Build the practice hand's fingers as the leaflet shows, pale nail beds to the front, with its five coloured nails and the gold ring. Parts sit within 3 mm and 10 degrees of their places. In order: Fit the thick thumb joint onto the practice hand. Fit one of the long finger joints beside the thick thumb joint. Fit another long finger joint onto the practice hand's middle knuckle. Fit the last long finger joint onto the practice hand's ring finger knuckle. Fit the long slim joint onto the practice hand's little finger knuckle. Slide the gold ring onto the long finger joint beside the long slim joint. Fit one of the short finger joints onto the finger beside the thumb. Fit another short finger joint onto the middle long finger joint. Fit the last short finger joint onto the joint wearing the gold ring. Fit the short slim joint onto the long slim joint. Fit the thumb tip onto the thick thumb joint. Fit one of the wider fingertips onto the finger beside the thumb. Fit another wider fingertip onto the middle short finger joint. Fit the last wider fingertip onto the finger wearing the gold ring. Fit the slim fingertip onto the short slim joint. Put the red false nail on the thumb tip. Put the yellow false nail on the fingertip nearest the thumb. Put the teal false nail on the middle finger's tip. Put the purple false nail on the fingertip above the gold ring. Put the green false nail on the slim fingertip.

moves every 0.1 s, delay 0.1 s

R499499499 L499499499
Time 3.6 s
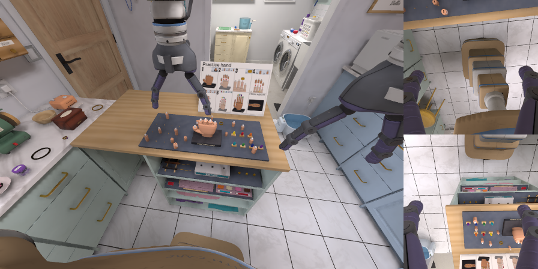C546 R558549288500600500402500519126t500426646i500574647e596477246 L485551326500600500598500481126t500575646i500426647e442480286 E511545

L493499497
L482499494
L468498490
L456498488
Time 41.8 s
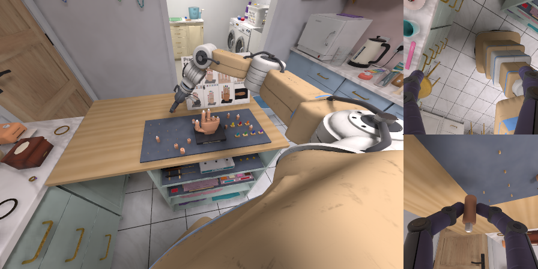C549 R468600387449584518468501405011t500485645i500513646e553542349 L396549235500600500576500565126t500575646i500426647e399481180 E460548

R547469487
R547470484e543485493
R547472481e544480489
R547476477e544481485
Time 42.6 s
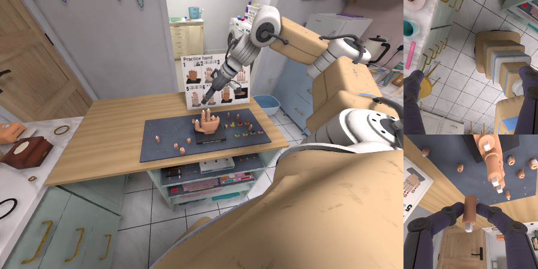C549 R505581373450585518467501406011t500485645i500513646e589533339 L396549235500600500576500565126t500575646i500426647e399481181 E460548

R518514483
R511518489
R506519493
R502513496
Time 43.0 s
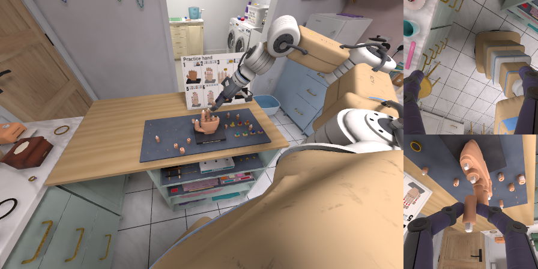C549 R512588367450585518467500406011t500485645i500513646e596535334 L396549235500600500576500565126t500575646i500426647e399481181 E460548

hold
hold
hold
R500499499
R499502499
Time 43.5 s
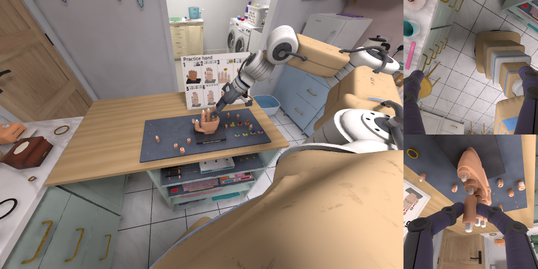C549 R513590367450585517467500406011t500485645i500513646e597536334 L396549235500600500576500565126t500575646i500426647e399481181 E460548

R498504499
R498504499
R499503499
R500504499
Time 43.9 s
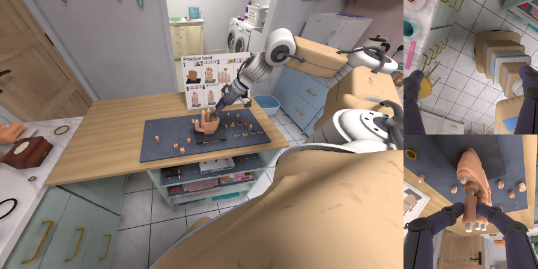C549 R512592367450585517467500405011t500485645i500513646e596536334 L396549235500600500576500565126t500575646i500426647e399481181 E460548

R500504499
R500504498
R500504498
R501503498
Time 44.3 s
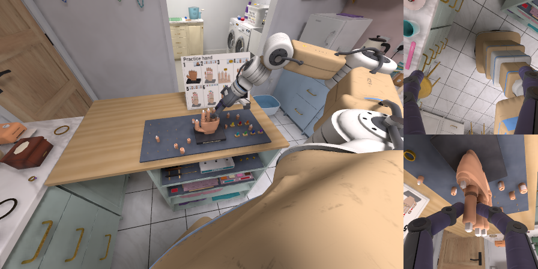C549 R512595367450585517467500406011t500485645i500513646e596537334 L396549235500600500576500565126t500575646i500426647e399481181 E460548

hold
hold
Rt500506498i500491497
Rt500501500i500499500
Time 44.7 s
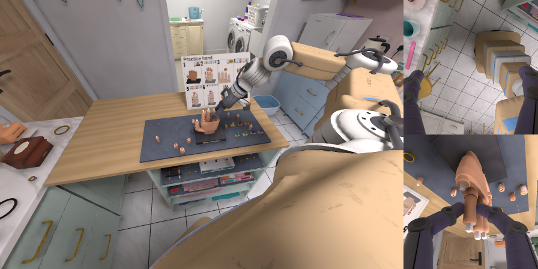C548 R512595367450585518467500406011t500485645i500513646e597537334 L396549235500600500576500565126t500575646i500426647e399481181 E460548

Rt500498500i500502500
Rt500496500i500504500
R500499499t500490500i500510500
Ri500510500
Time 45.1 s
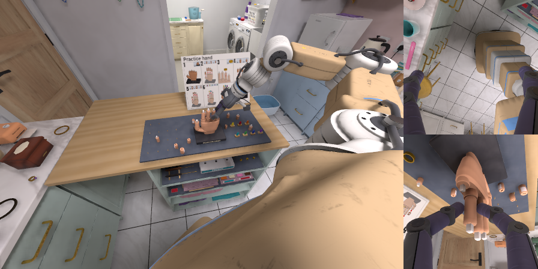C549 R512596367450585517467500406018t500481645i500516647e597537334 L396549235500600500576500565126t500575646i500426647e399481181 E460548

Rt500495500i500507500
hold
R500493498
R499484498
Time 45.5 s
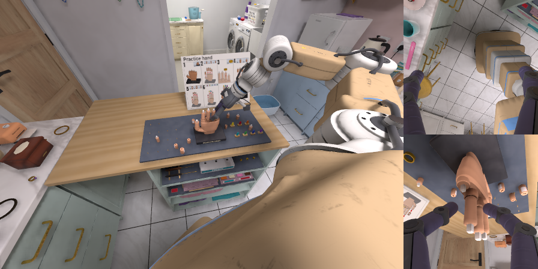C549 R512595367450585517467500406034t500474646i500525647e597537334 L396549235500600500576500565126t500575646i500426647e399481181 E460548

R496477498500499499500
R491476498499497498500
R483481497499496496500
R473487495499495495500
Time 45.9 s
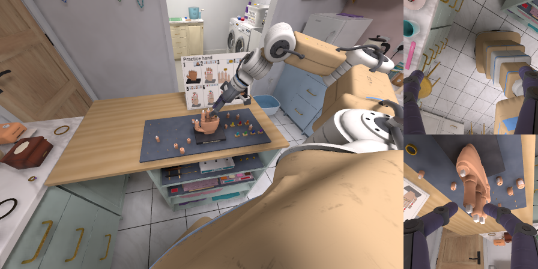C548 R510587367451586516470500405034t500474646i500525647e591534338 L396549235500600500576500565126t500575646i500426647e399481181 E460548

R462493493498493494500e457484522
R452500491498491493500e447479522
R448506491499490492500e439476518
R446512490499490491500e432476513
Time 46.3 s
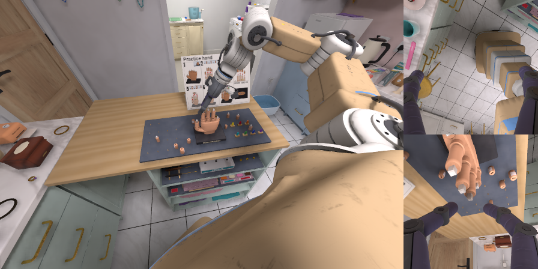C549 R493586364457590508480499402034t500474646i500525647e571527346 L396549235500600500576500565126t500575646i500426647e399481181 E460548

R447516491499489490500e428481507
R448519491500489490500
R449522491500489491500
R451525491500489491500
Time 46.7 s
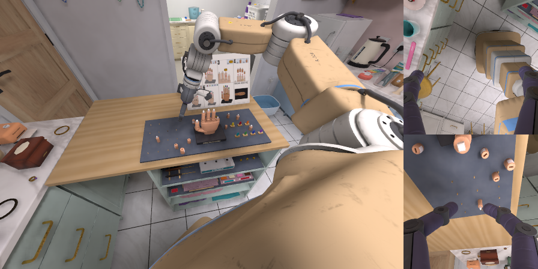C549 R472594360471596501496499400034t500474646i500525647e541522347 L396549235500600500576500565126t500575646i500426647e399481180 E460548

R452528491501489492500
R455531491501490492500
R464531492502492494500
R475529494502494496500
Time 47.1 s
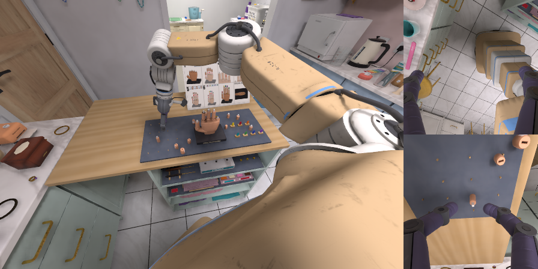C549 R453607357483599497511499401034t500474646i500525647e511528335 L396549235500600500576500565126t500575646i500426647e399481180 E460548

R488521497501497498500
R497510499501499499500
hold
hold
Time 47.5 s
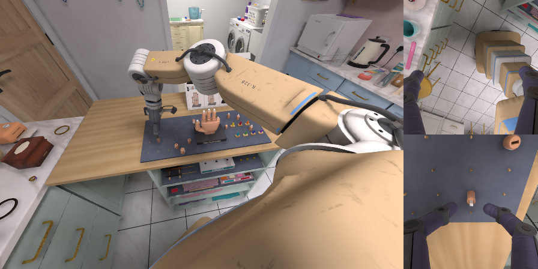C549 R448614356487599497515499401034t500474646i500525647e503532330 L396549235500600500576500565126t500575646i500426647e400481180 E460548

R502499499
hold
hold
R500509498t500504501i500495500
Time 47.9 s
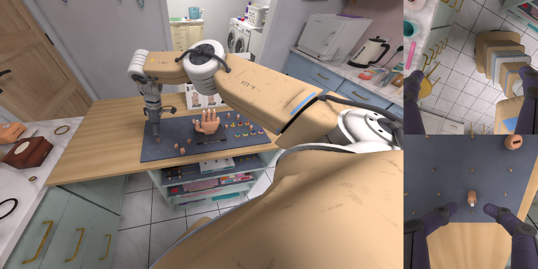C549 R447614356487599498515500401034t500474646i500525647e503532330 L396549235500600500576500565126t500575646i500426647e399482180 E460548

R498520497500499500500
R497524497t500504500i500495500
R497520497t500506500i500495500
R499515498t500506500i500495500
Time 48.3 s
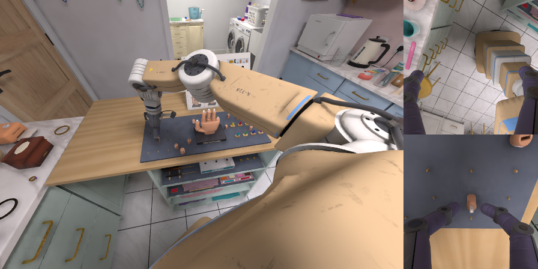C549 R446622356487599497516499401025t500479646i500520647e499539326 L396549235500600500576500565126t500575646i500426647e399481180 E460548

R501508499t500505500i500495500
R502503499t500506500i500495500
Rt500505500i500495500
Rt500506500i500499500
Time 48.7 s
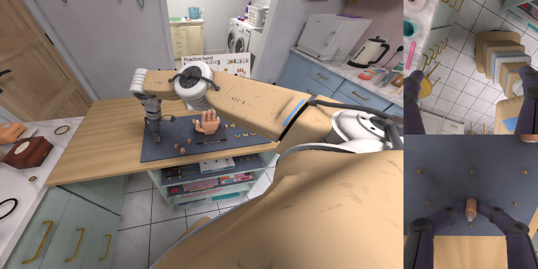C549 R445625356487599498516500401012t500486646i500515647e498541325 L396549235500600500576500565126t500575646i500426647e399481180 E460548

Rt500504498i500492497
R503494499t500508495i500485493
R504489498t500512494i500478490
R507481499i500480491
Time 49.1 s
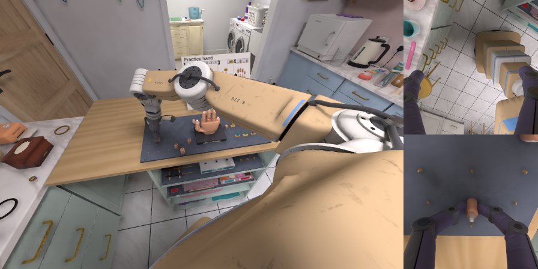C549 R445624356487599498516500401009t500488646i500514646e499540326 L396550235500600500576500565126t500575646i500426647e400481180 E460548

R512474500
R522466502
R531460503
R538458505499499500500e542466524
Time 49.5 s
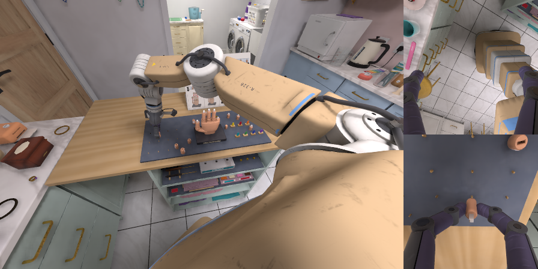C549 R451613357486599498516501401009t500488646i500513646e510529335 L396550235500600500576500565126t500575646i500426647e400482180 E460548

R541460505499499500500e542466518
R542462505e540468512
R543463506e538471507
R545465506499499499500e538471503
